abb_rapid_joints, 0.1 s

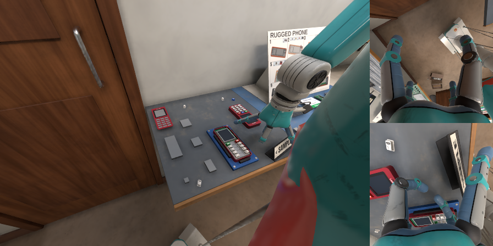R joints 19 93 -84 126 40 -40 -35, 159 -451 825, 0 0 -100, -14 99 0, 20, tips 0 -17 111, 94 0 111, 0 17 111, -96 0 109. L joints 85 54 -58 99 -81 104 -25, 452 199 1199, 0 0 -100, 0 -100 0, 126, tips 0 73 123, 73 0 123, 0 -73 123, -73 0 123. Torso joints 563. Base. Head -45 43. Camera 135 -59 1162, 52 -52 -68, -71 -71 0
T_ROB_R: MoveAbsJ [19.3,92.7,-83.6,126.3,40.3,-39.7,-34.5], vmax, fine, tool0;
T_ROB_R: g_MoveTo 20.4;
T_ROB_R: Set_thumb [0.0,-17.0,110.9];
T_ROB_R: Set_index [94.0,0.0,110.5];
T_ROB_R: Set_middle [0.0,16.8,110.8];
T_ROB_R: Set_ring [-95.7,0.0,109.1];
T_ROB_L: MoveAbsJ [85.0,54.0,-58.0,99.3,-81.1,103.8,-25.4], vmax, fine, tool0;
T_ROB_L: g_MoveTo 126.1;
T_ROB_L: Set_thumb [0.0,72.7,123.1];
T_ROB_L: Set_index [72.8,0.0,123.1];
T_ROB_L: Set_middle [0.0,-72.8,123.1];
T_ROB_L: Set_ring [-72.8,0.0,123.1];
Set_torso [563.0];
Set_base [0.0,0.0,0.0];
Set_head [-44.9,43.0];

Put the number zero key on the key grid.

T_ROB_R: MoveAbsJ [19.2,93.7,-83.7,126.8,40.5,-39.2,-34.9], vmax, fine, tool0;
T_ROB_R: g_MoveTo 20.5;
T_ROB_R: Set_thumb [0.0,-17.0,111.0];
T_ROB_R: Set_index [96.8,0.0,107.9];
T_ROB_R: Set_middle [0.0,17.0,110.8];
T_ROB_R: Set_ring [-96.7,0.0,108.4];
T_ROB_L: MoveAbsJ [85.0,54.0,-58.0,99.4,-81.1,103.8,-25.4], vmax, fine, tool0;
